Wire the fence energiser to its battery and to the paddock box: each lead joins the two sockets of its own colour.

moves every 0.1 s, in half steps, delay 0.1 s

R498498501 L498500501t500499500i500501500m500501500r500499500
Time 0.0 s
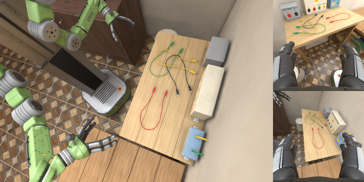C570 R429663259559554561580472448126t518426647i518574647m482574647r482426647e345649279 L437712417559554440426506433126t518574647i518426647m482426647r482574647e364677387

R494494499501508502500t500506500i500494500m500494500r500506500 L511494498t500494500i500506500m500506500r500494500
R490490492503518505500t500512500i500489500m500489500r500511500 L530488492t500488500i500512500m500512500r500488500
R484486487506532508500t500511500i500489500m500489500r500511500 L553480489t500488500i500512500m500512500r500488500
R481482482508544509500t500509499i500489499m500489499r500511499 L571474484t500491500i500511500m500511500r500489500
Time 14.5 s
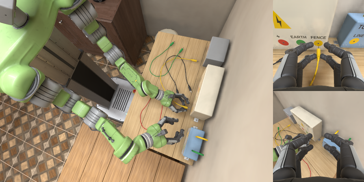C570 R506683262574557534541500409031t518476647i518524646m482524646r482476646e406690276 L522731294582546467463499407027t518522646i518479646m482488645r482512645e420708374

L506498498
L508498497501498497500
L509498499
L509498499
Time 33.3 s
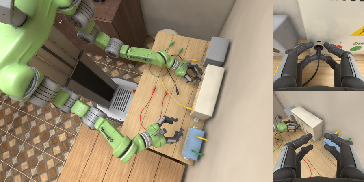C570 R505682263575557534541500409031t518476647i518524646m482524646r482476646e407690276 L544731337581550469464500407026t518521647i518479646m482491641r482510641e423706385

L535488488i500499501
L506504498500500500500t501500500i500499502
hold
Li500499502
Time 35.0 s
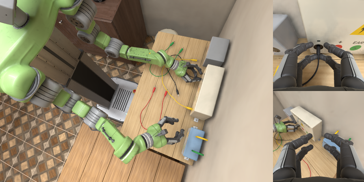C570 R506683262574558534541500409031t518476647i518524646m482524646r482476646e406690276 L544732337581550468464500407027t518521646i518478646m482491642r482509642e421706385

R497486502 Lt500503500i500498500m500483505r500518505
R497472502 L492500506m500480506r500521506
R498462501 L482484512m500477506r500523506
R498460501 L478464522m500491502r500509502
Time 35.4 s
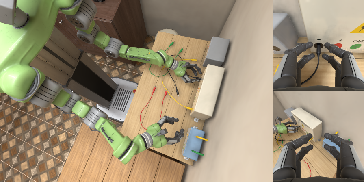C570 R506679262574557534541500409031t518476647i518524646m482524646r482476646e407689275 L543732338580550469464500407031t518524646i518477646m482477647r482523647e421706386

R498466501 L477468552499498498500m500501499r500498499
R498472501 L482480582499496498500m500505499
L492498599499494498500
L500510604499494496500r500498500
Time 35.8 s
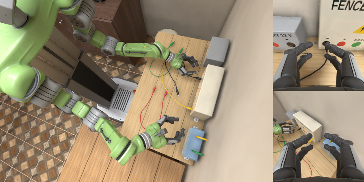C570 R506673262574557534542500409031t518476647i518524646m482524646r482476646e409685274 L539726348581550469465500406032t518524646i518477646m482474647r482526647e415706389

R498498501 L503516594499494496500
L503516580
L501510559
L500508543499498498500
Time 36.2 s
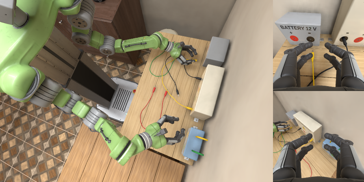C570 R506673262574558534541500409031t518476647i518524646m482524646r482476646e409685274 L540729369583548472468500405032t518524646i518476646m482476647r482524647e411707391

L499504524
L498500508502498499500
hold
hold
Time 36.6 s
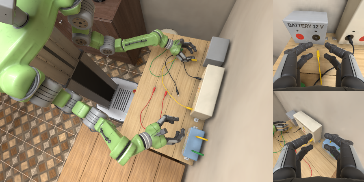C570 R506673262574558534541500409031t518476647i518524646m482524646r482476646e409685274 L540730373584547473469500405032t518524646i518476646m482476647r482524647e410708392

hold
L506508498500498500500t500495500i500505500m500505500r500495500
L512520497500494500500
L516532494499492498500m500505500r500495500
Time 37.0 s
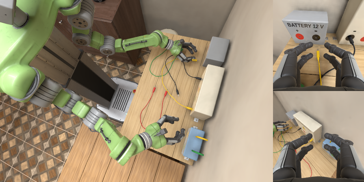C570 R506673262574557534541500409031t518476647i518524646m482524646r482476646e409685274 L541731373584547474470500405028t518522646i518478646m482478647r482522647e411708392

L516536494499492498500t501500500i500501500m500501500r500498500
L511534498t500492497i500511496m500512496r500488496
L504528499500496500500t500498500i500502500m500502500r500497500
L500520500t500495498i500508497m500508497r500492497
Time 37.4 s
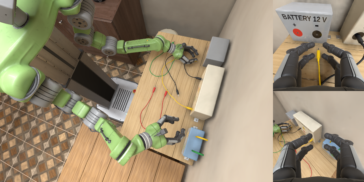C570 R506673262574558534541500409031t518476647i518524646m482524646r482476646e409685274 L544738372585547477474500403020t519518646i518482646m482482646r482518646e413709391

L497512499t500489496i500517493m500517493r500483493
L498506501t500499500i500501500m500502500r500498500
L498502501t500496499i500506498m500508497r500491497
Lt500507503i500489505m500494502r500506502
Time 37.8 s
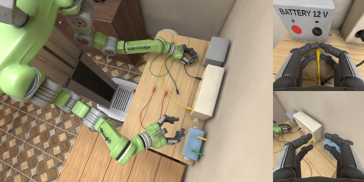C570 R506673262574557534541500409031t518476647i518524646m482524646r482476646e409685274 L544741372586547478475500403001t518510644i518493642m482488645r482512645e413709391

Lm500494502r500507502
Lm500493503r500508503
Lt500502501m500496502
hold
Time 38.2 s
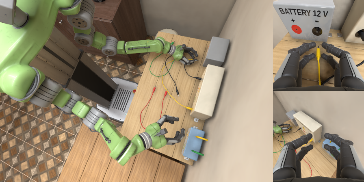C570 R506673262574558534541500409031t518476647i518524646m482524646r482476646e409685274 L544741372586547478475500403014t518516646i518485646m482484646r482516646e413709391

hold
Lt500505500i500494500m500518492r500482492
hold
Lm500516493r500483493
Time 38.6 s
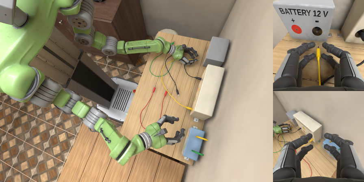C570 R506673262574558534541500409031t518476647i518524646m482524646r482476646e409685274 L544741372586547478475500403020t518518646i518482646m482488645r482513645e413709391

Lm500512495r500487495
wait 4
Lr499488495
hold
hold
L497484495
L494466487
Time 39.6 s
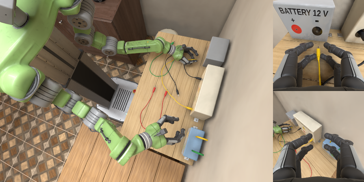C570 R506673262574558534541500409031t518476647i518524646m482524646r482476646e409685274 L544741372586547478475500403027t518521646i518479646m482488645r482512645e413709391

L489450473500502500500
L484444458
L477448436499502498500
L471456421499504498500
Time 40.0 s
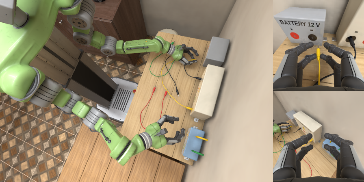C570 R506673262574558534541500409031t518476647i518524646m482524646r482476646e409685274 L542733366585547478475500403027t518521646i518479646m482488645r482512645e412707391

L469468410
L468476409500504500500
L465484408500504500500
L465488408499506498500
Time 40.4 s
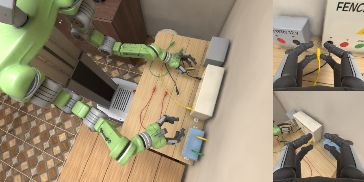C570 R506673262574558534541500409031t518476647i518524646m482524646r482476646e409685274 L536726348585546476473500404027t518521646i518479646m482488645r482512645e411706390

L465492408
L464496406498504501500
L462496407498504501500
L462498407500506500500
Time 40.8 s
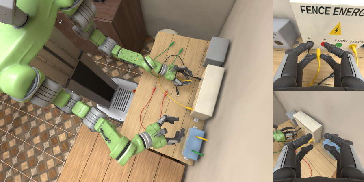C570 R506673262574558534541500409031t518476647i518524646m482524646r482476646e409685274 L529724328585546474470500405027t518521646i518479646m482488645r482512645e412706387

L463498409499506498500
L463500409
L462500407500504500500
L464500406500506500500
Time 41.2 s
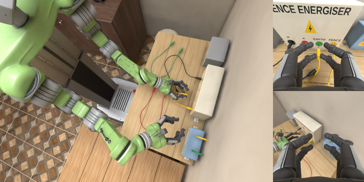C570 R506673262574558534541500409031t518476647i518524646m482524646r482476646e409685274 L521724309584545471468500405027t518521646i518479646m482488645r482512645e415706382

L465504408
L466506410498504501500
L468510409498504501500
L470512409500506500500
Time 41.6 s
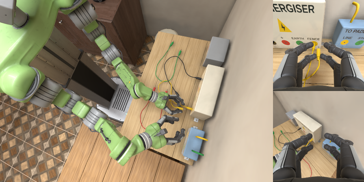C570 R506673262574558534541500409031t518476647i518524646m482524646r482476646e409685274 L514725289584545469465500406027t518521646i518479646m482488645r482512645e418705372

L473516410
L480520412499504498500
L492518423
L506514441498502501500
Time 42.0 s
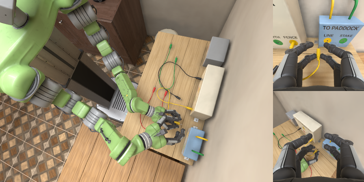C570 R506673262574558534541500409031t518476647i518524646m482524646r482476646e409685274 L509728271583545467463500407027t518521646i518479646m482488645r482512645e422702359

L518508462
L521506481
L514502496
hold
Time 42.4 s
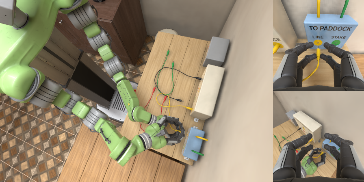C570 R506673262574557534541500409031t518476647i518524646m482524646r482476646e409685274 L511731259583545466462500407027t518521646i518479646m482488645r482512645e425698350

hold
hold
hold
hold
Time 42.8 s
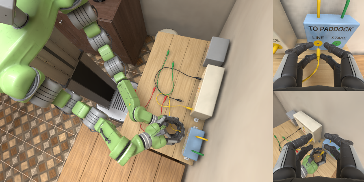C570 R506673262574557534541500409031t518476647i518524646m482524646r482476646e409685274 L512731259583545466462500408027t518521646i518479646m482488645r482512645e426698350

hold
hold
L499498506
hold
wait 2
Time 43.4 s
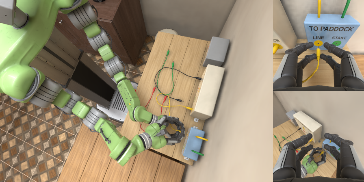C570 R506673262574557534541500409031t518476647i518524646m482524646r482476646e409685274 L512731259583545466462500408027t518521646i518479646m482488645r482512645e426698350

L501498502
L504496499499498498500
L507496500
L507498500501498497500
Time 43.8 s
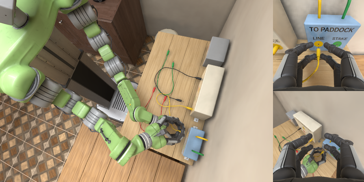C570 R506673262574557534541500409031t518476647i518524646m482524646r482476646e409685274 L513731259583544466463500407027t518521646i518479646m482488645r482512645e426698350

L507498500
L507498500500498500500
L509496499
L509498499
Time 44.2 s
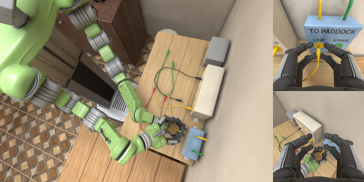C570 R506673262574557534541500409031t518476647i518524646m482524646r482476646e409685274 L515731259584544468464500407027t518521646i518479646m482488645r482512645e427697348

L509498499
L509498499
L509496499
L509498499
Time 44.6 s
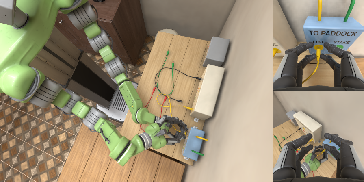C570 R506673262574557534541500409031t518476647i518524646m482524646r482476646e409685274 L516731258584544468464500407027t518521646i518479646m482488645r482512645e428696347

L509498499
hold
hold
hold
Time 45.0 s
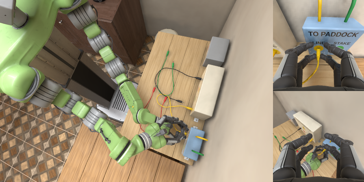C570 R506673262574557534541500409031t518476647i518524646m482524646r482476646e409685274 L517731257584544468464500407027t518521646i518479646m482488645r482512645e429696346

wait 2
L502496503m500506498r500494498
L498496504m500501500r500499500
L496498505t500501500i500499500m500499500r500501500
L494498506500500500500t500502500i500498500m500499500r500502500
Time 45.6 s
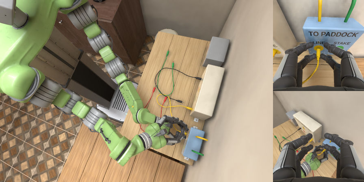C570 R506673262574557534541500409031t518476647i518524646m482524646r482476646e409685274 L517731257584544468464500407027t518521646i518479646m482487645r482512645e429696346

L490500507502500506500t500503500i500497500m500498500r500502500
L487502506504500509500r500502500
Lt500501500i500499500
Lm500493501r500507501
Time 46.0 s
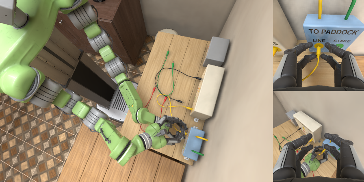C570 R506673262574557534541500409031t518476647i518524646m482524646r482476646e409685274 L515732258582548468464500407032t518524646i518476647m482485645r482515645e428696347

Lm500492501r500507501
Lr500507501
hold
Lm500498500
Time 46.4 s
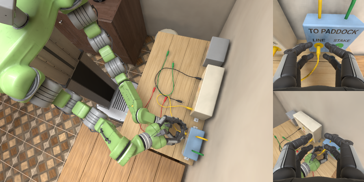C570 R506673262574557534541500409031t518476647i518524646m482524646r482476646e409685274 L515732258582548468464500407032t518524646i518476647m482478646r482522646e428696347

hold
Lr500501500
Lt500497500i500503500m500510500r500490500
Lm500518493r500482493
Lm500518493r500482493
Lm500518492r500482492
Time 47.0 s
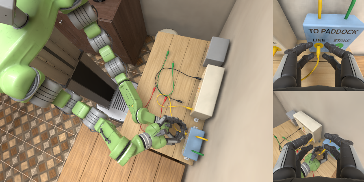C570 R506673262574557534541500409031t518476647i518524646m482524646r482476646e409685274 L515732258582548468464500407028t518522646i518478647m482484645r482516645e428696347

Lm500517491r500483491
R498498504
hold
hold
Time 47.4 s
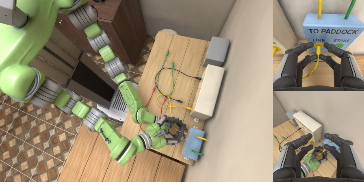C570 R506673262574557534541500409031t518476647i518524646m482524646r482476646e409685274 L515732258582548468464500407027t518521646i518479646m482491642r482509642e428696347

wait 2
L499496503
L504496502
L507496500
L512496499
L513494498
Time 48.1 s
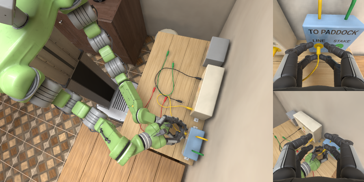C570 R506672262574557534541500409031t518476647i518524646m482524646r482476646e409685274 L516731258582548468464500407027t518521646i518479646m482491642r482509642e429695346

L517494496
L519494497
L519494497
L519492497
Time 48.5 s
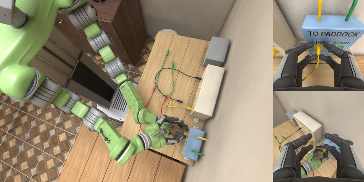C570 R506673262574557534541500409031t518476647i518524646m482524646r482476646e409685274 L517731257581549469464501407027t518521646i518479646m482491641r482509642e430694345

L523492494
L526490495
L529488493
L533488492
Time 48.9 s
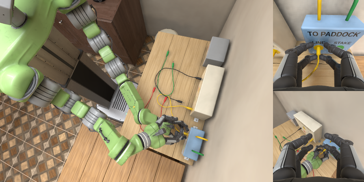C570 R505672262575557534541500409031t518476647i518524646m482524646r482476646e409685274 L517731257581550469464501407027t518521646i518479646m482490641r482510641e431693344

L537486490
L506504501500500500500i500500501
Lt500500501i500500502
L507504500i500500501
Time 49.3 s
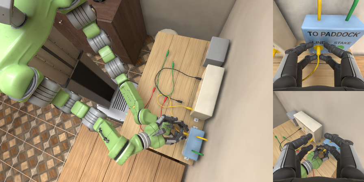C570 R505672262575557534541500409031t518476647i518524646m482524646r482476646e409685274 L517731257581550469464501407027t518521646i518479646m482491641r482509641e431693344

hold
hold
hold
L504500502
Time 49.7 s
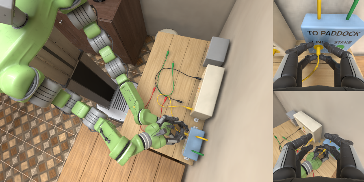C570 R506672262574557534541500409031t518476647i518524646m482524646r482476646e409685274 L517732257581551469464501407026t518521647i518479647m482490641r482509641e431693344

L499500503
L494500506i500500499
L490500507
Lt500500499
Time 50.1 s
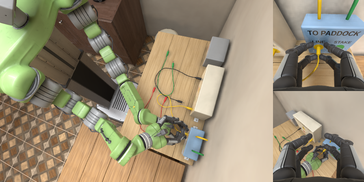C570 R506673262574558534541500409031t518476647i518524646m482524646r482476646e409685274 L517732257581550469464501407026t518521647i518479647m482491642r482509642e430694345

hold
hold
hold
hold
Lt500503500i500497500m500482505r500517505
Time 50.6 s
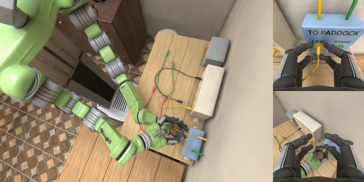C570 R506673262574557534541500409031t518476647i518524646m482524646r482476646e409685274 L517732257581550469464501407026t518521646i518479646m482491642r482509642e430694345

L492498506m500479506r500521506
L485484510m500477506r500523506
L481468518m500492502r500509502
L477468542m500502499r500499499
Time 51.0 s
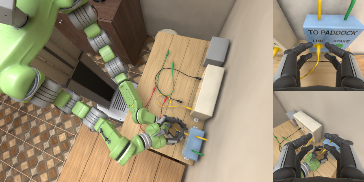C570 R506673262574557534541500409031t518476647i518524646m482524646r482476646e409685274 L515730259581550469464501407032t518524646i518476646m482471648r482529648e429695346

L478472565r500495499
L486484584499500498500m500504499r500496499
L495498593
L498508595498500497500
